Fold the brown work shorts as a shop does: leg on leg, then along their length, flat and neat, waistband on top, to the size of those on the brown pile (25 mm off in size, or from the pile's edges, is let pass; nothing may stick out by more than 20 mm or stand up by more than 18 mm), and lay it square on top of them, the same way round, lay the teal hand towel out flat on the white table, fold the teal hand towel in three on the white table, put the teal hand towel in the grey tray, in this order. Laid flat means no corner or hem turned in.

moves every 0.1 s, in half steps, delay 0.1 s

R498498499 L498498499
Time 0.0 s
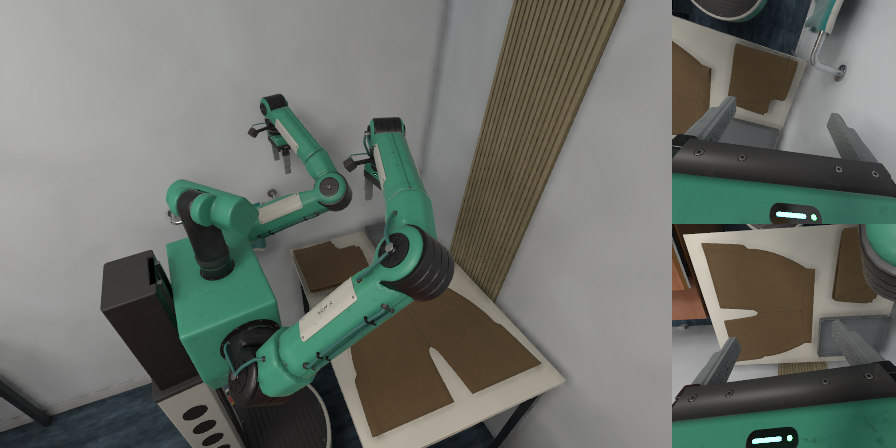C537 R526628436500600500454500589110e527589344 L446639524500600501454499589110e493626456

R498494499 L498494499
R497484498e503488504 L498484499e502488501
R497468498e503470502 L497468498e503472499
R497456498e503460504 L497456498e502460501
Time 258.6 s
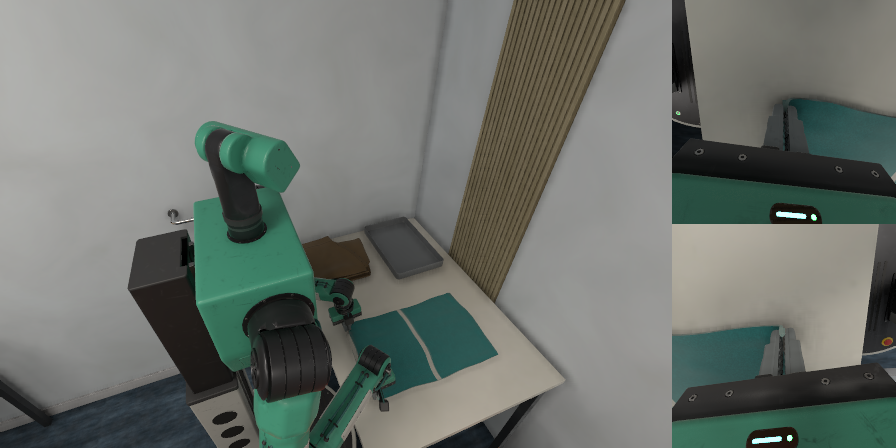C537 R526765373508600503406509466004e465722298 L504765434508600502594492534004e413722463

R512472502498500503500 L513472505500500504500
R516470504497500505500 L517470507500498504500
R519468506498500508500 L519468506497498505500
R525466509497500510500 L525466509497500510500
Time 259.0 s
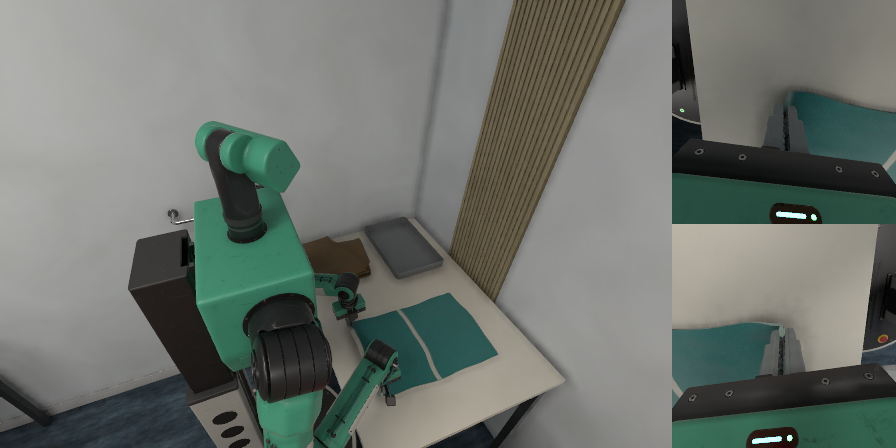C537 R529760374505600502406505466004e470723301 L507759435505600502594495535004e418723463

R531464510496500511500 L530466512496500511500
R537464512496500511500 L536464513496500511500
R540462515496500511500e605494504 L541462514496500511500e575500517
R545462518495500513500e672470459 L547460515495500513500e597476581
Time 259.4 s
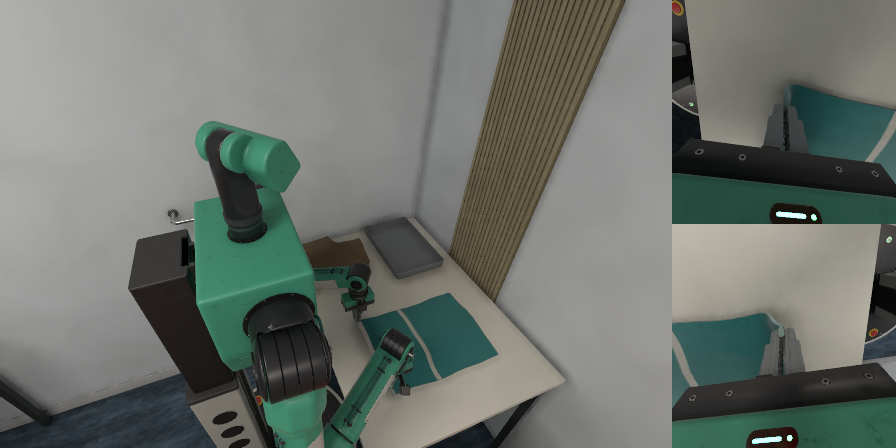C537 R536752376497600499406497465004e479725309 L514752438497600499594503535003e430724463

R551464515494500515500e683450456 L553460516494500515500e608456618
R555470512494502515500e649448480 L553466520494500515500e602450601
R551474515496502516500e616452501 L551472519492500514500e588454568
R548482517496500516500e597456511 L549482518492500514500e575462542
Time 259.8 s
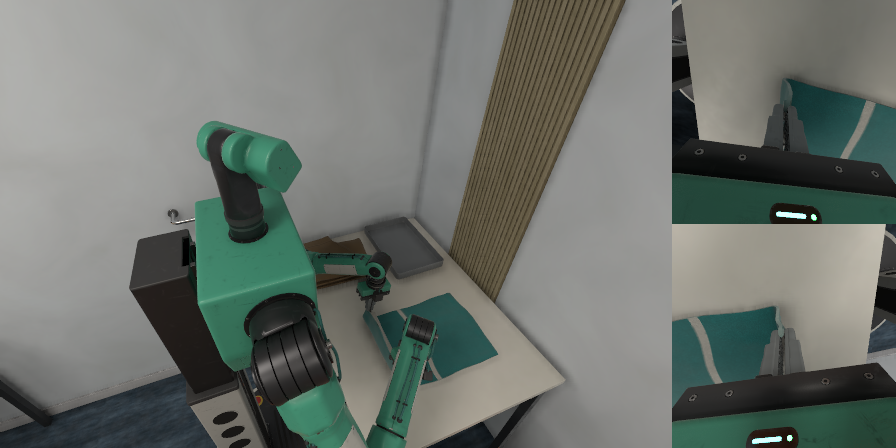C537 R547745380488599495407487466004e514717303 L525744442487599496593514534003e452717482

R549494516496500516500e585456516 L548494517494500515500e565468523
R551508515494500515500e576456515 L549506516494500515500e563466522
R549518516495500513500e570456518 L549516514493500512500e561460527
R547526515495500513500e564456520 L549524516495498513500e561456527
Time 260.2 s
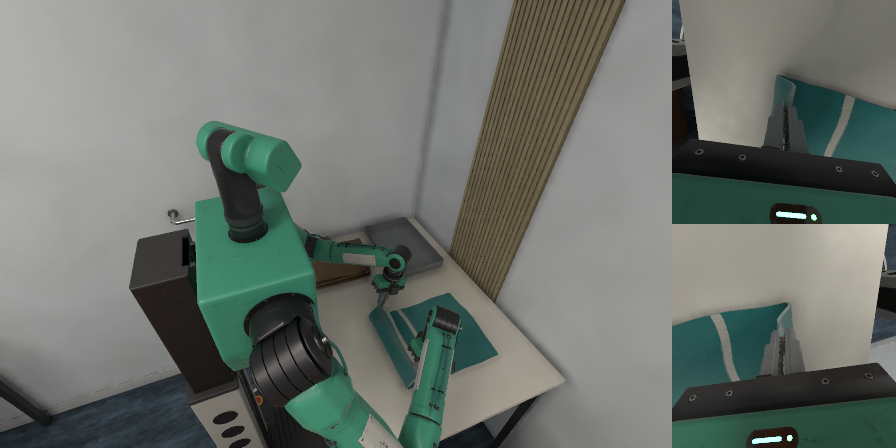C537 R558743384476597491409474466004e533707306 L536743446476597492591526533003e467709489

R545530514497502514500e559456526 L544530515495498513500e560456520
R545530514497502514500e554458530 L542532514493500512500e558456514
R541530514496500511500e543466538 L541530514494500510500e560458508
R539528513497500510500 L539528513497500510500e556462499
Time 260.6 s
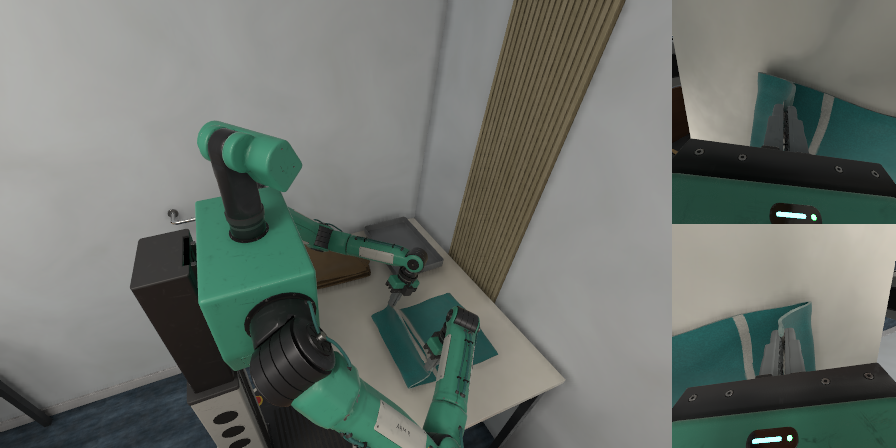C537 R569750388466593487413463468004e546698311 L547750449466593488587537532003e480700493

R534526512497500510500 L534526512495500509500e549474486
R531524510498500508500 L531524510495500509500
R527524508496500507500 L527524508498500508500
R526522507496500507500 L524524506499500506500
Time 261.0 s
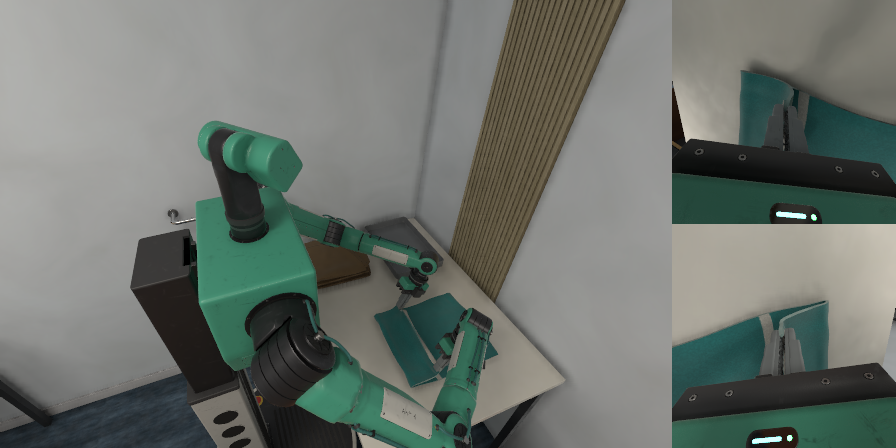C537 R577757390458590485416456469004e550695320 L555756452458590484584544531003e490694491

R523522508497500505500 L521522507497500505500
R519520506498500503500 L518520508497500505500
R516516504498500503500 L516516504500500504500
R508510502 L508510502
